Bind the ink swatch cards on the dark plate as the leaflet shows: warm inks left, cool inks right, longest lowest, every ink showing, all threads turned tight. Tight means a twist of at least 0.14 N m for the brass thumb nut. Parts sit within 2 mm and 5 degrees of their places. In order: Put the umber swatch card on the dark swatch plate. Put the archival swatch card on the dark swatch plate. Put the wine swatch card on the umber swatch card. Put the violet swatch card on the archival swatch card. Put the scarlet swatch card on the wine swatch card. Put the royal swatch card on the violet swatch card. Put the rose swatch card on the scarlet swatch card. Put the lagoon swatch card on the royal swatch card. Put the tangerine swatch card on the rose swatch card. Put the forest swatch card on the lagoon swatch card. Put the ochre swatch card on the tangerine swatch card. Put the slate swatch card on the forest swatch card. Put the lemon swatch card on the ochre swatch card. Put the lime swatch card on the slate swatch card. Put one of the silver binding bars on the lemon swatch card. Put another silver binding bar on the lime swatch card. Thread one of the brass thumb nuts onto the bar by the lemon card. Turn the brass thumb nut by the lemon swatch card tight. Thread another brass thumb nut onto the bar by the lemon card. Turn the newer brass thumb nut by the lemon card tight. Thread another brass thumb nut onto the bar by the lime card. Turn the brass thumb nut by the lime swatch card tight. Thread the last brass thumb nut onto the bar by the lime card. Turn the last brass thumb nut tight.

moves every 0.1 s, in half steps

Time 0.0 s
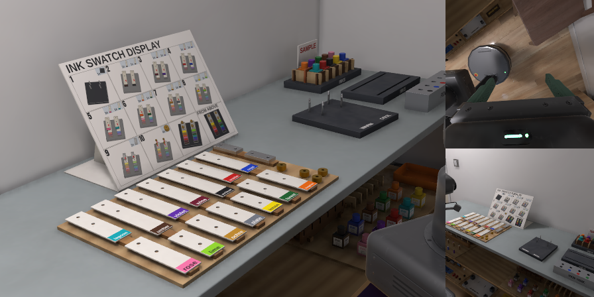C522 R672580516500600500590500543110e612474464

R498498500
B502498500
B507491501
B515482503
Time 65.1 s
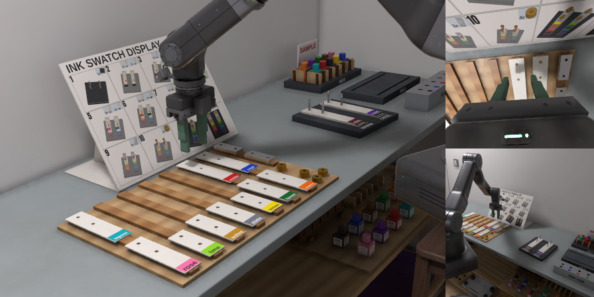C522 R480634565501600501563499577047e539510532

R496546491
R500534498
R502520500
hold
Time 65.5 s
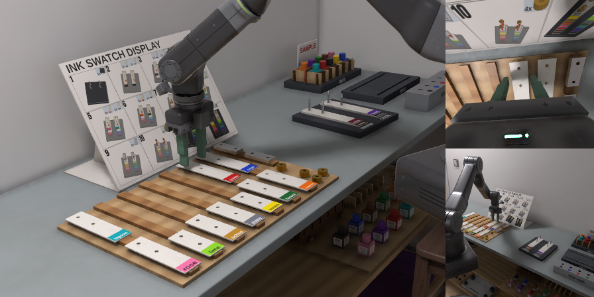C522 R480641564500600500563500577047e535515532

hold
R502498498
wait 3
R504498501
hold
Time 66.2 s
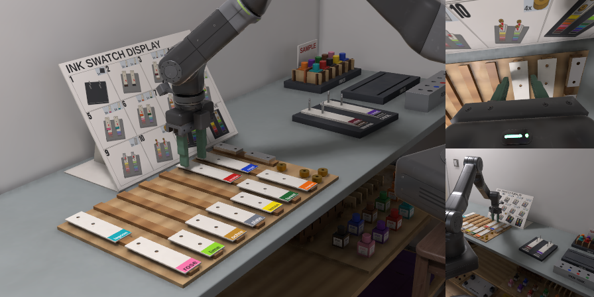C522 R480641564500600500563500577047e535515533

R504498501
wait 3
R502500500
R502504500
R502512498
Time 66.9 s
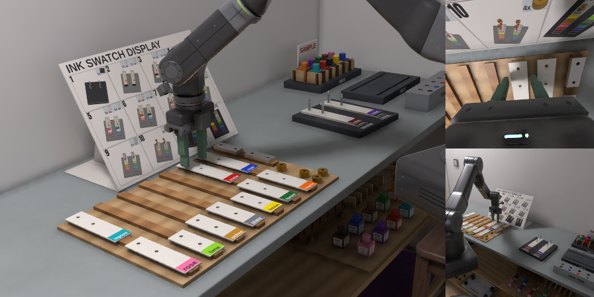C522 R480641565500600500563500577047e535515533

R502516498
R502514498
R502506500
hold
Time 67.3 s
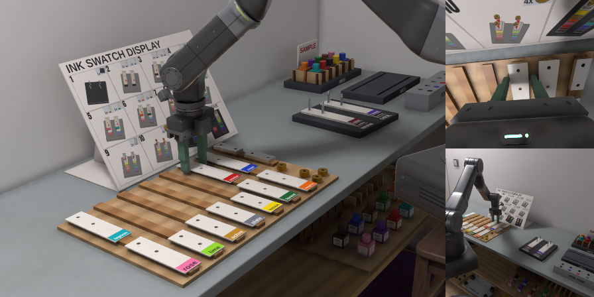C522 R480645565500600500563500577047e534517533

hold
R502498500500500500460
R502498498500500500460
R502498498500500502460
R500498498500500502461
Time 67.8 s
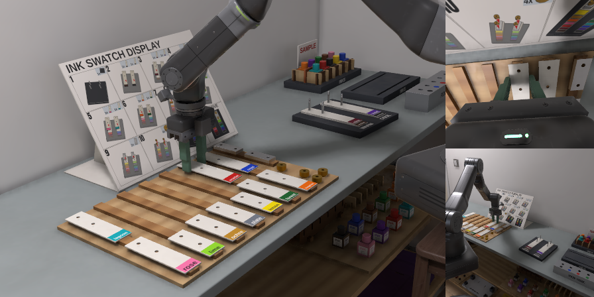C522 R480645565500600500563500577039e534517533

R502498500
hold
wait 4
R502490498
R502478500
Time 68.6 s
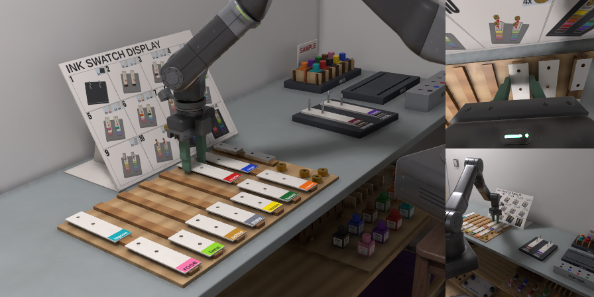C522 R480644565500600500563500577039e534516533

R506456503
R511440508
R526434523
R543444543
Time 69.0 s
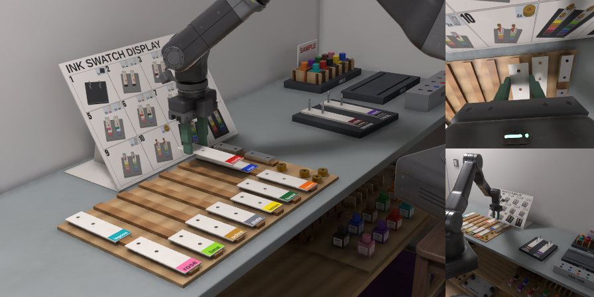C522 R481635566499600500563500577039e540509533

R560464560500502498500
R572484573
R577494578500502500500
R578498580
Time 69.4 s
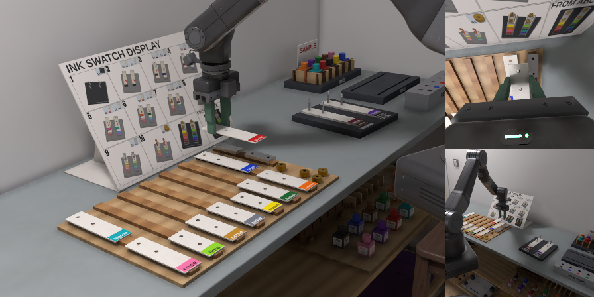C522 R497628582500600500564500577039e548503542

R578498580500502500500
R576498580500504500500
R579498578
R578498580
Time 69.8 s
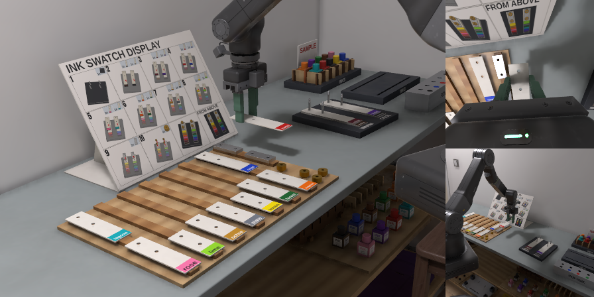C522 R513628599499600499566501575039e556502552

R578498580502502498500
R578498580
R579498578500502500500
R578500580500504500500
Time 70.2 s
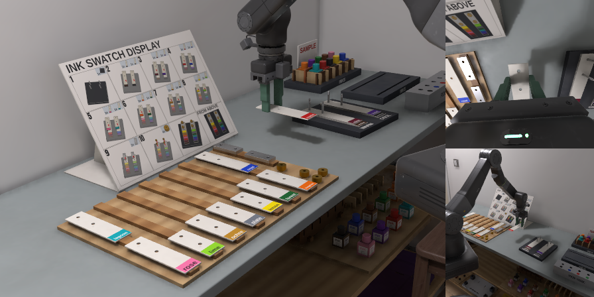C522 R530628617500600500567500575039e564502563

R578500580
R576498580
R576498580502502500500
R577498578
